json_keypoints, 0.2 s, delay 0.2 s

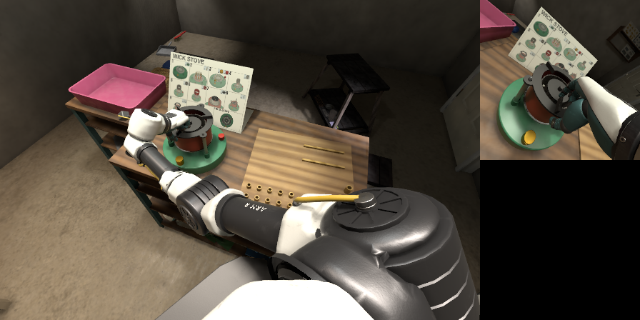R 656 -241 193, 12 -17 -98, 51 -84 21, 31, tips 15 17 124, 15 81 126, 6 44 66, -10 42 58, -22 40 53. Base. Head -39 52. Camera 52 -50 775, 48 -39 -79, -62 -78 0
{"arm": {"points": [641.7, -220.4, 309.9, 643.1, -219.9, 187.3, 668.8, -262.3, 197.8], "thumb": [15.3, 16.7, 124.3], "index": [15.3, 80.9, 125.6], "middle": [6.1, 43.8, 66.1], "ring": [-10.3, 41.7, 58.1], "little": [-22.0, 40.3, 53.0]}, "base": [0.0, 0.0, 0.000], "head": [-0.674, 0.901]}

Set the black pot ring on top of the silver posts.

{"arm": {"points": [641.5, -220.4, 321.9, 643.3, -220.4, 199.4, 668.3, -261.7, 209.8], "thumb": [15.3, 15.4, 124.3], "index": [15.3, 77.6, 125.6], "middle": [6.1, 43.4, 73.7], "ring": [-10.2, 41.1, 64.1], "little": [-21.0, 39.1, 57.8]}, "base": [0.0, -0.2, 0.000], "head": [-0.673, 0.901]}
